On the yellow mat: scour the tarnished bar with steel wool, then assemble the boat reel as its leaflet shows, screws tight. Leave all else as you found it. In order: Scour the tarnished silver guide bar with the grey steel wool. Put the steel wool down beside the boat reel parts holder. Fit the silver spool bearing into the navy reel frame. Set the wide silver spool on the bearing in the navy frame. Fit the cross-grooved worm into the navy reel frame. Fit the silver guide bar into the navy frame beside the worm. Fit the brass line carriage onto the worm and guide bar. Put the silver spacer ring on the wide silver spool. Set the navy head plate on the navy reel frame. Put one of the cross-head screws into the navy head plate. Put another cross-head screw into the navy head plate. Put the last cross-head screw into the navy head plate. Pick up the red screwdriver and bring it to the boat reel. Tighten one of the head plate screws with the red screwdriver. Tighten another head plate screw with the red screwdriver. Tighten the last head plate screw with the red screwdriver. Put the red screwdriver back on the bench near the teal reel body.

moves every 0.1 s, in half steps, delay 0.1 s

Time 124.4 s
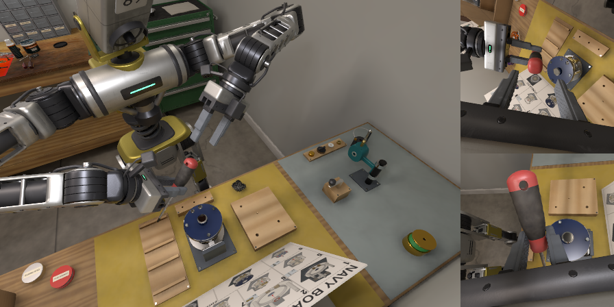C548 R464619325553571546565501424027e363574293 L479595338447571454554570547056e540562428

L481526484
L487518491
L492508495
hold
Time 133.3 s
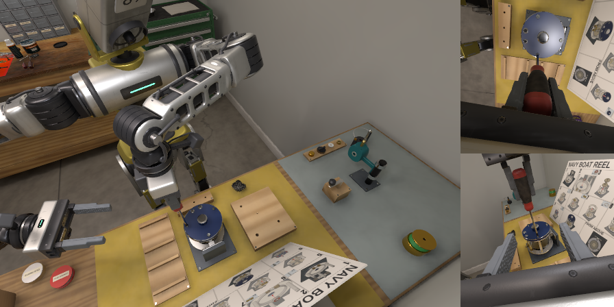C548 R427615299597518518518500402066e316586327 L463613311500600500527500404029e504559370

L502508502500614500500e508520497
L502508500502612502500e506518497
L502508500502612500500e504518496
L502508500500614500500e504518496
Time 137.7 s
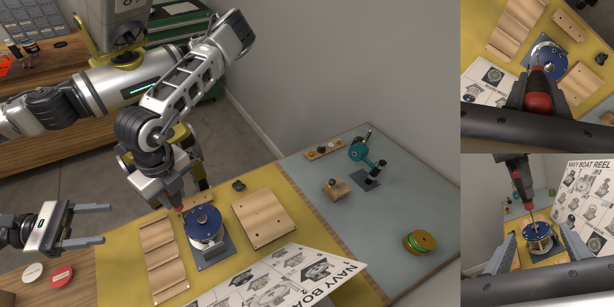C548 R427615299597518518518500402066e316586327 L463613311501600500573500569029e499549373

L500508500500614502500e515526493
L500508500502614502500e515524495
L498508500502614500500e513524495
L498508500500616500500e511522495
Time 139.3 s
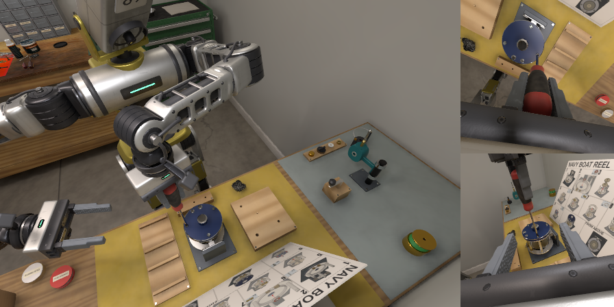C548 R427615299597518518518500402066e316587327 L463613312500600500419500442029e505563370

L502508500500568500500
L502508500500528500500
hold
hold
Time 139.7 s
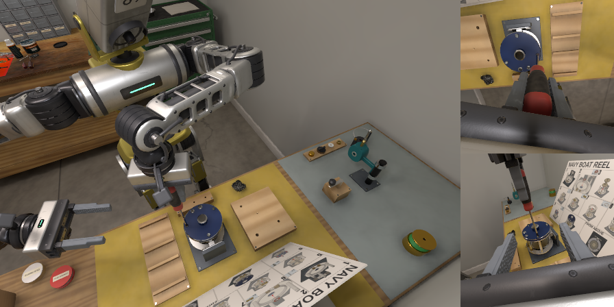C548 R427615299597518518518500402066e316586327 L463613312500600500401500488029e506565369

L500498498502482500500
L500490498502458500500
L498488500500428500500
L498494502498402500500e498482504
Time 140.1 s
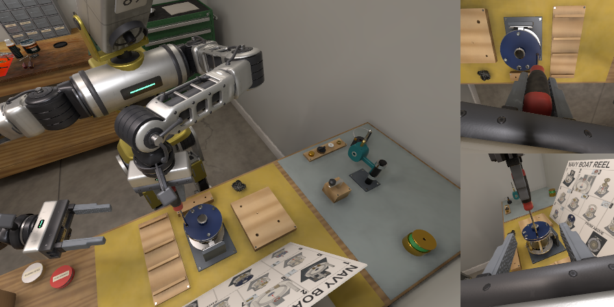C548 R427615299597518518518500402066e316587327 L463612311500600501403500474029e506565369

L500498500500390500500
L500498498500386500500
L498500498500386500500e494482503
L498500498500386500500
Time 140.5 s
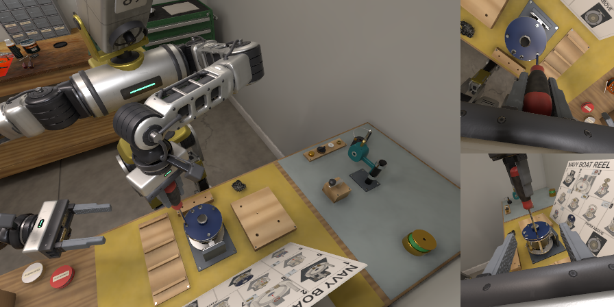C548 R427615299597518518518500402066e316587327 L463611311500600500448500415029e505562370

L500498500500386500500
L500500500500386500500e496484504
L502500498500388500500
L500500498500388500500
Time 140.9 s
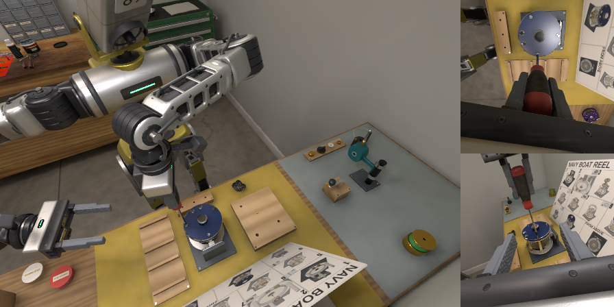C548 R427615299597518518518500402066e316587327 L463611311500600500529500404029e504558371

L500500498500386500500e490480503
L500500500500386500500
L500498500500386500500
L502500500500386500500e489480505
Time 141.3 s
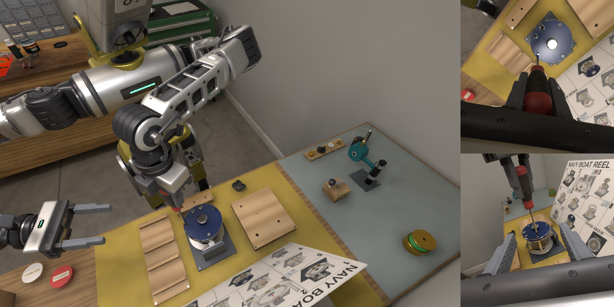C548 R427615299597518518518500402066e316586327 L463611311500600500590500457029e502555371

L502500498500386500500
L502498500500388500500e487476507
L500498500500388500500
L502498502500386500500
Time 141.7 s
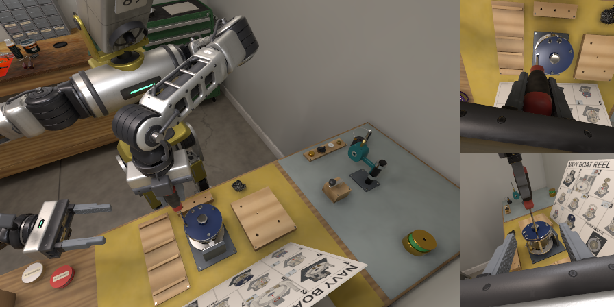C548 R427615299597518518518500402066e316587327 L463611311500600500593500537029e500550373

L502500502500386500500e485476507
L502500500500386500500
L500500500500386500500
L500502502500392500500e481478506
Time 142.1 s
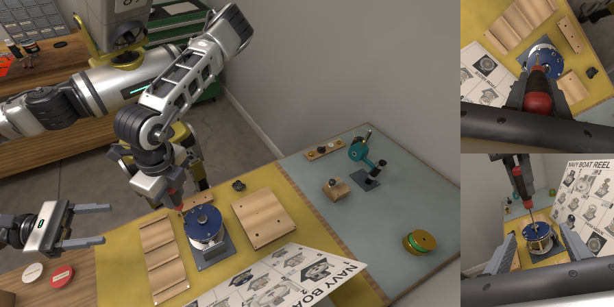C548 R427615299597518518518500402066e316586327 L464611311500600500534500594029e497546374

L502508502500416498500
L500512502500452498500
L500512500500518500500
L500508498500578500500e515518493
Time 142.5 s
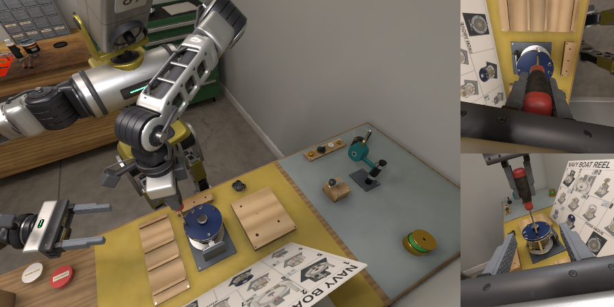C548 R427615299597517518518500402066e316586327 L464613311500600500475500597029e494543375

L500508498500606500500e519522494
L500508498500612500500e519526492
L500508498500614500500e519526492
L500508498502616502500e517526492
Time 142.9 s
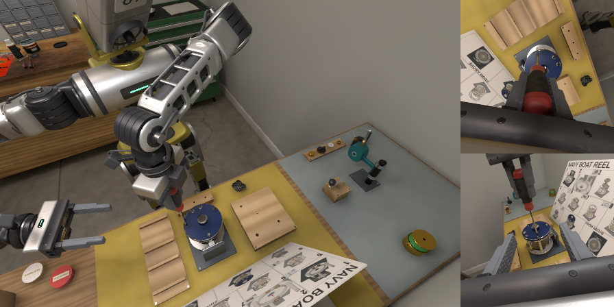C548 R427615299597518518518500402066e316586327 L463613311501600500539500592029e497546374

L500508498502616502500e517526494
L498508500500614500500e515526493
L498508500500614500500e515526493
L498508500500614500500e515526493
